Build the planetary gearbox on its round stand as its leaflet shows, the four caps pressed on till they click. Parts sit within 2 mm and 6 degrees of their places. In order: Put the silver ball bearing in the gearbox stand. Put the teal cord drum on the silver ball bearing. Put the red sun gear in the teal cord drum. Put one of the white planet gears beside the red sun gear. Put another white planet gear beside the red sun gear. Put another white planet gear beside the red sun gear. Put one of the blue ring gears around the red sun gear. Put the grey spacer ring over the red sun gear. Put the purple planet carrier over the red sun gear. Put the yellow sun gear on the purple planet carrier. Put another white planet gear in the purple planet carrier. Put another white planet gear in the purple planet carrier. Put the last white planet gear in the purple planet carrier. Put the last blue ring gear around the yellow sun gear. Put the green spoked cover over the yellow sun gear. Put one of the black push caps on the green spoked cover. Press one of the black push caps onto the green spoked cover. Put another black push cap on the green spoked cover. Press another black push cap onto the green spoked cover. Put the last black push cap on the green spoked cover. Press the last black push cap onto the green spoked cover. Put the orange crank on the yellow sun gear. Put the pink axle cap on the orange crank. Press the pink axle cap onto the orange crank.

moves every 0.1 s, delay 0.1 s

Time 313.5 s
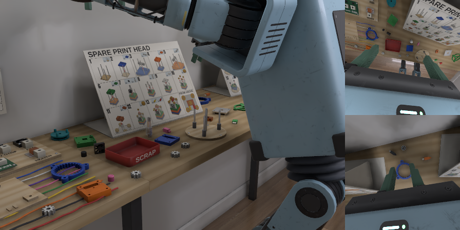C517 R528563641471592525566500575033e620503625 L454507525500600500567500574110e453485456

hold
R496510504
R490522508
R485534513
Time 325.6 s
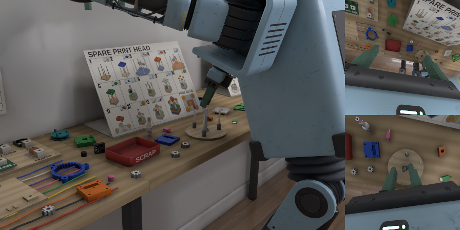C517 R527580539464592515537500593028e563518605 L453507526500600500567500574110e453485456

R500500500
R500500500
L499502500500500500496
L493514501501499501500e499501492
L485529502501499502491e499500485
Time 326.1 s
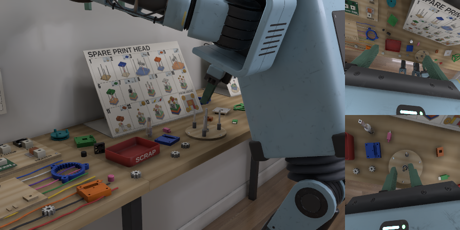C517 R527578539464592515537500593028e563517605 L453507526500600500567500574110e453485456

L478542502502498502500e498503484
L475550502502498502494e496512486
L473554502502498503500e494521491
L473555503503498503494e494524493
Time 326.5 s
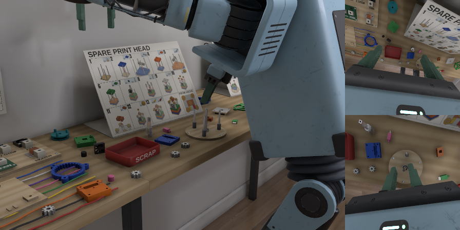C517 R527578539464592515537500593028e563517605 L445524526497600502565500576095e452487451

L473554504503497503500
L472554503503497504494
L473555502503498504500
L473554502503498503495
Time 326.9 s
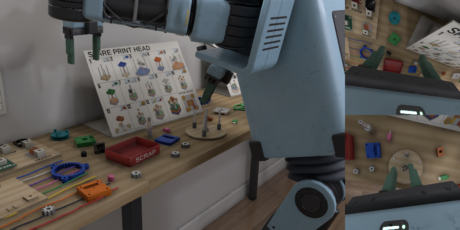C517 R527578539464592515537500593028e563517605 L433548528493600505562500578083e450498449

L472555503502498503500
L473555503502498503494
L473554503503498503500e500521508
L474552503503497504496
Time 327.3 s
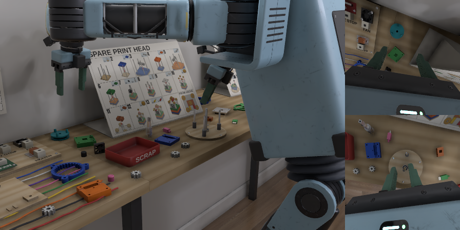C517 R527578539464592515537500593028e563517605 L422572529488599508560500580072e449509450

L477544503
L483534502502499502500
L490518502
L497506501
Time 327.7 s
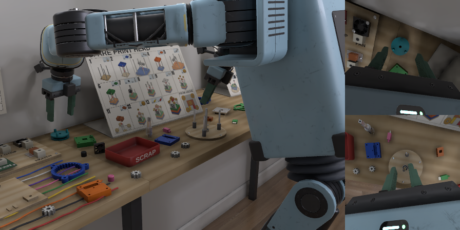C517 R527578539464592515537500593028e563517605 L412591529485598511557500582068e450518454

hold
hold
hold
L499508499500498500500
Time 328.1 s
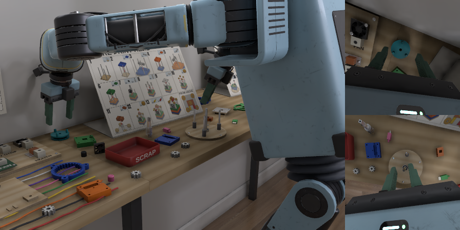C517 R527578539464592515537500593028e563517605 L411593530484598512557500582068e450518455

L497516499500497501500
L498519499
L499517500500499500500
L499516499
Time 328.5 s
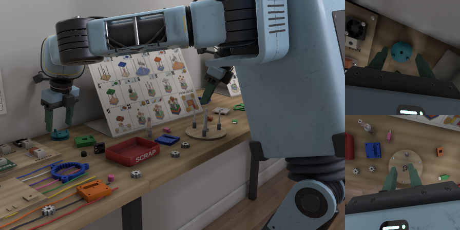C517 R527578539464592515537500593028e563517605 L411599529483598511555500583068e450521456

L500515500
L500509500
L500503500
hold
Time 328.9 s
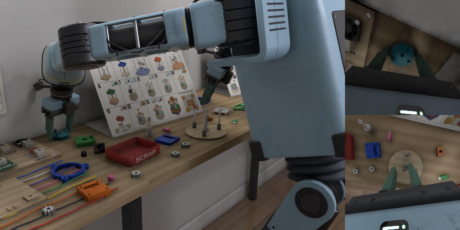C517 R527578539464592515537500593028e563517605 L411604529483598511555500584068e451524457

L500500500
hold
L500502500
L500505500
L500506500
L500506500
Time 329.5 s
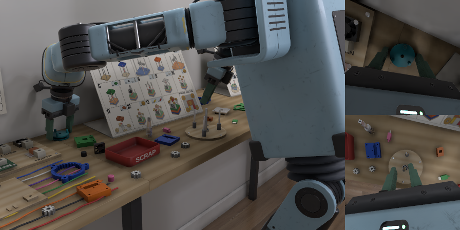C517 R527578539464592515537500593028e563517605 L411605529483598511555500584068e451524458

L500506500
L500506500
L500500500
hold
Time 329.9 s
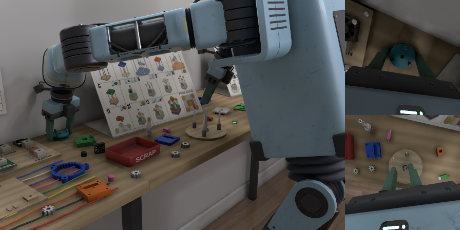C517 R527578539464592515537500593028e563517605 L411606529483598511555500584068e451525458

hold
hold
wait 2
L500501500500500500460
L500501500500500500460
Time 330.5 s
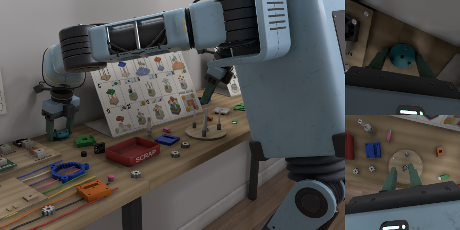C517 R527578539464592515537500593028e563517605 L411606529483598511555500584068e451525458

L500501500500500500460
L500501500500500500490
L500501500500500500490
L500501500500500500490
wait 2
R507492515498505499500 L500488500
R515484532497510497500 L501474499
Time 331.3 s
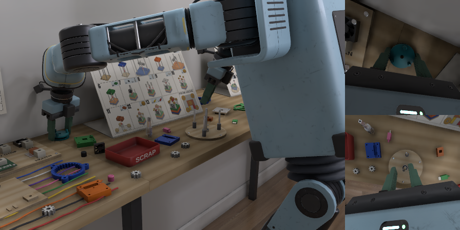C517 R527578539464592515537500593028e563517605 L411606529483598511555500584056e451525458

R521477545496513496500 L504461497
R525474551495515495500 L511457492
R526472553494517495500 L517452485
R526472553494517495500 L523450480500501499500
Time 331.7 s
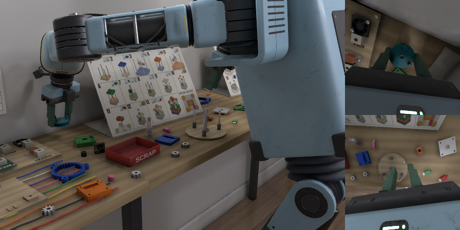C517 R536569557472595515554503584028e583511618 L413591528483598511555500584056e449518452

R526472554495517495500 L529450479500502499500
R526472554495517495500 L535453481
R526472554495517495500e563487501 L544463489499502500500
R526472554495517495500e555489496 L553474498
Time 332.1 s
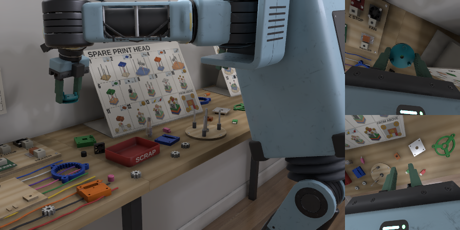C517 R547557579482598512573505568028e613505625 L424570519483598512556500583056e450509438

R526472554495517494500e549493495 L559489507500502499500e500491504
R526473554494517494500e539497493 L560502513
R525472554495517495500e531498493 L560509517500502499500
R524473552495517495500e522498494 L560512519
